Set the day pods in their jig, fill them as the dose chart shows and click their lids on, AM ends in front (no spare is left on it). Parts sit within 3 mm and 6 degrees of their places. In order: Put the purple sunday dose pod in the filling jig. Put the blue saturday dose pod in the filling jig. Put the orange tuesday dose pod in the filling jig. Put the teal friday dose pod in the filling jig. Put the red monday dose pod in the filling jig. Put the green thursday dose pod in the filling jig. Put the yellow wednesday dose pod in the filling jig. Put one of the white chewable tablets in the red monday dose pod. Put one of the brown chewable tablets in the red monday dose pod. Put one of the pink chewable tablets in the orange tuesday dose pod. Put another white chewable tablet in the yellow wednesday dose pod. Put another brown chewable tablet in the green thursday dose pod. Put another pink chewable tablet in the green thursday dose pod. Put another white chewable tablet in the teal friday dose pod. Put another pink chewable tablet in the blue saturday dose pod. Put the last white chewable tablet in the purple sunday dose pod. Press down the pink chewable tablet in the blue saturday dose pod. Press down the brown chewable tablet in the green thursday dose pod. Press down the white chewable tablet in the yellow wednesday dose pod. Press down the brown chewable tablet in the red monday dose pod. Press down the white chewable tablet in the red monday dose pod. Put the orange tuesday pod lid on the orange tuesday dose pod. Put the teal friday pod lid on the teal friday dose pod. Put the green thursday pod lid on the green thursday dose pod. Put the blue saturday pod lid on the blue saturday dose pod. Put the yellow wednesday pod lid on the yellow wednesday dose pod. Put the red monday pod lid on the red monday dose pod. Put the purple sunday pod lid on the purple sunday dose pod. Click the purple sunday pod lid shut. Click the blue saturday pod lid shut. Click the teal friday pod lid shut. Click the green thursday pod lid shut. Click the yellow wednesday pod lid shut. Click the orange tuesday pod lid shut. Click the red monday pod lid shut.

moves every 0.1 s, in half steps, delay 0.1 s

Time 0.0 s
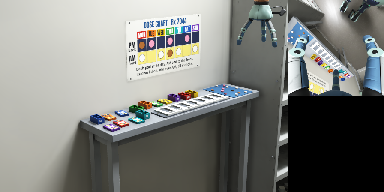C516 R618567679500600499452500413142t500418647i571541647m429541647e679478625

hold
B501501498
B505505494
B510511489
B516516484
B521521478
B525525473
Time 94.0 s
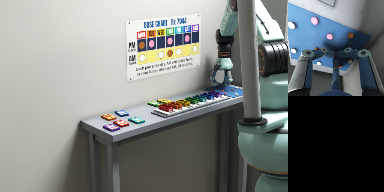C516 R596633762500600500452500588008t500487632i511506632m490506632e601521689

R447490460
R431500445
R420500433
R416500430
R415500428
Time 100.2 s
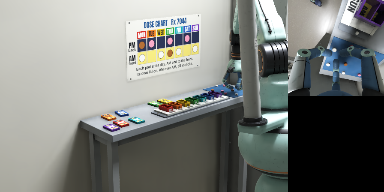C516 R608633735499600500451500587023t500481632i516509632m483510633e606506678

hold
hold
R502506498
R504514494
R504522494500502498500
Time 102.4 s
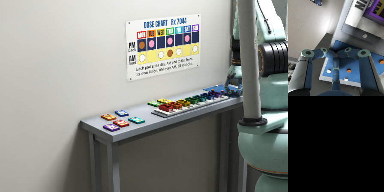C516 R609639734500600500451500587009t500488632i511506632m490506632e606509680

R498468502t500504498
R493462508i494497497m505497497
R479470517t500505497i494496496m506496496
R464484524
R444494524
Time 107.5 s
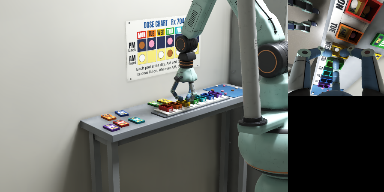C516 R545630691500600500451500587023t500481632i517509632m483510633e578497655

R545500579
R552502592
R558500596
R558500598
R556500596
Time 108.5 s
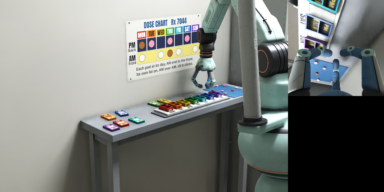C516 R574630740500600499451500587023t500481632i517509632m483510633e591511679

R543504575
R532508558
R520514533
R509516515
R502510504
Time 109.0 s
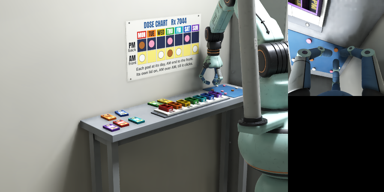C516 R583632756500600500451500587023t500481632i517509632m483510633e595520687

R500504500
hold
hold
R500514498
R500528498
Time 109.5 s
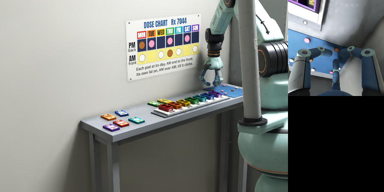C516 R584634756500600500451500587023t500481632i517509632m483510633e595520687

R498532498
R498524500
R500514500
hold
hold
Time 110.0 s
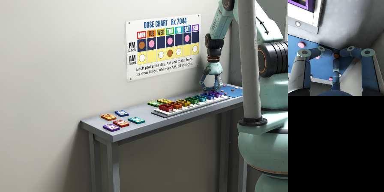C516 R583639756500600500451500587023t500481632i517509632m483510633e595523689

Rt500505500i496498500m504497500
hold
Rt500505500i496498500m504498500
Rt500504500i496498500m505498500
Rt500504500i496498500m504498500
Rt500504500i496498500m504497500
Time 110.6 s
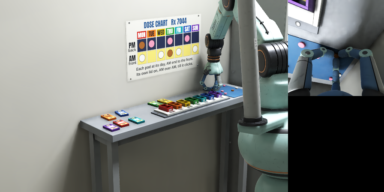C516 R583639756500600500451500587012t500487632i512507632m488507633e595523689

Rt500499500i499500500m501499500
Rt500501498i497498497m503498497
R500500500t500502498i495497496m505497496
R500488500t500503498
R500476498i496498498
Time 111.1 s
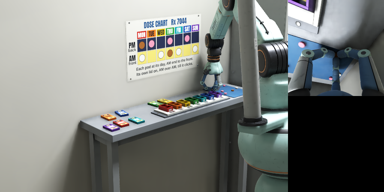C516 R583638756500600500451500587009t500488632i511506632m489506632e595522688

R499464488t500503498i496498497
R495460478t500504498i495497497m505498497
R480472469t500504497i494497496m506497496
R461488459t500505497
R441498448
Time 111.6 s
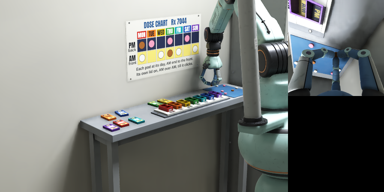C516 R579631749500600501451500587008t500488632i511506632m490506632e593514682

R428500439
R420500435
R416500432
R416500432
R418498430498500502500
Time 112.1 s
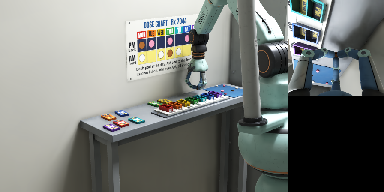C516 R558631732501600501451500587008t500488632i511506632m490506632e583509673

R426500431
R437500430
R461500425
R489500423
R517500425
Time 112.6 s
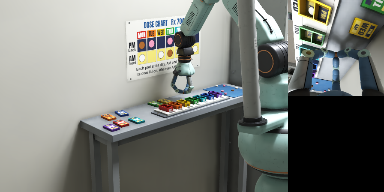C516 R544631712500600500452500587008t500488632i511506632m489506632e577504664

R537500432
R540500443
R535500456
R524504472
R511508487
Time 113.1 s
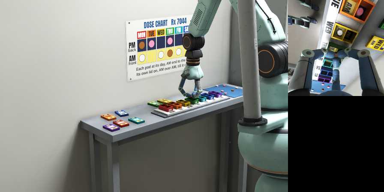C516 R553631698500600500452500587008t500488632i511506632m489506632e581497657

R504510494
R502510498
R500506500
hold
hold
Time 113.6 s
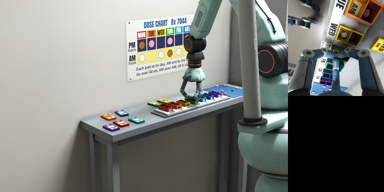C516 R554633697500600500452500587008t500488632i511506632m489506632e580498658

hold
Ri494496495
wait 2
R500500498
Rt500503498i495497497m505497497
R498500498t500501499i498499499m502499499
Rt500499500i501501500m499501500
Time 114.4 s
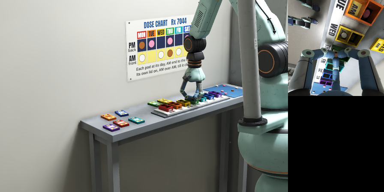C516 R553633697500600500452500587008t500488632i511506632m490506632e580498658

Rt500497500i503502500m497502500
Rt500494500i505503500m495503500
Rt500494500i505503500m494503500
hold
hold
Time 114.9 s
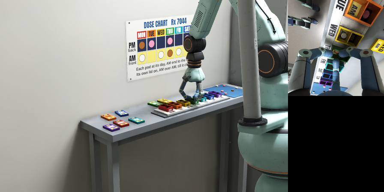C516 R553633697500600500452500587021t500482632i516509632m484509632e580498658

R502498502
R506490506
R513482513
R528486528
R543494543
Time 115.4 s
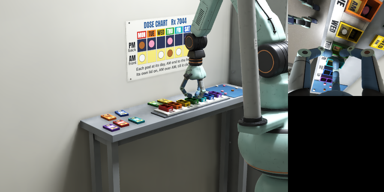C516 R557630700500600500451500587022t500481632i516509632m483510632e583497658

R558498560
R570500569
R575500573
R573500573
R575500575502500498500
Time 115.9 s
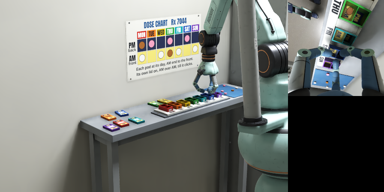C516 R575630718499600499451500587022t500481632i516509632m483510632e591500667

R573500573
R571502571
R568502569
R554504556
R541508541
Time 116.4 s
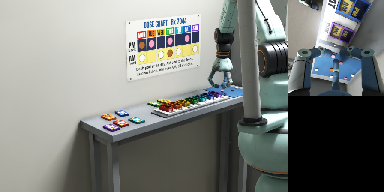C516 R593631736499600500451500587022t500481632i516509632m483510632e599506676

R526512524
R511516513
R504510504
hold
R500500500
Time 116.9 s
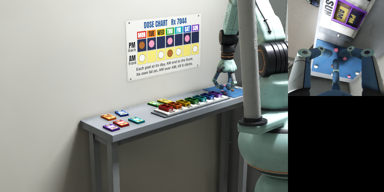C516 R597633740500600500451500587022t500481632i516509632m483510632e601509679

hold
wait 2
R498514498500498500500
R498526496
R498528498
R500524500
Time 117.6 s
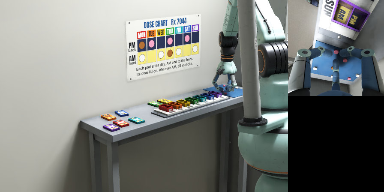C516 R596637739500600500451500587022t500481632i516509632m483510632e600511681

R500514500
hold
hold
R500500500t500505500i496498500m504498500
hold
Rm504498500
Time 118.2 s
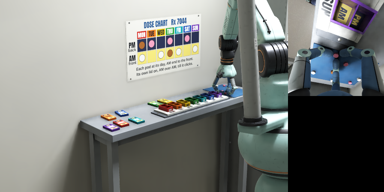C516 R596639739500600500451500587019t500483632i515509632m484509632e600512682

Rt500504501i496498500m504498500
Rt500503501i496498500m504498500
Rt500504500i496498500m504498500
Rt500499500i500499500m501500500
Rt500502498i497498497m503498497
